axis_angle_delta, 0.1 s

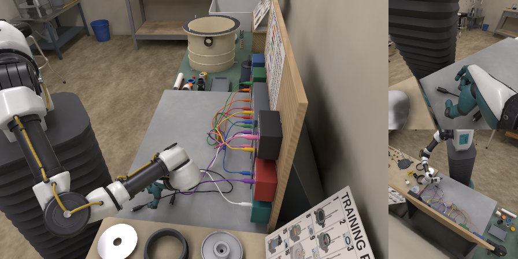R 217 -331 831, -54 4 -84, 7 100 0, 37, tips 15 11 113, 15 82 113, 7 43 74, -10 40 66, -22 39 60. Base. Camera 104 -904 1583, 37 67 -64, 85 -52 -5

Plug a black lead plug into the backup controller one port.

position: -0.3 0.1 -0.1; rotation: -0.69 -0.57 0.44 0.1; gripper: 2.5; thumb: 0.1 1.1 -0.6; index: 0.2 -1.2 -0.5; middle: 0.0 0.1 0.0; ring: 0.0 0.0 0.0; little: 0.0 0.0 0.0
base: 0.0 0.0 0.0
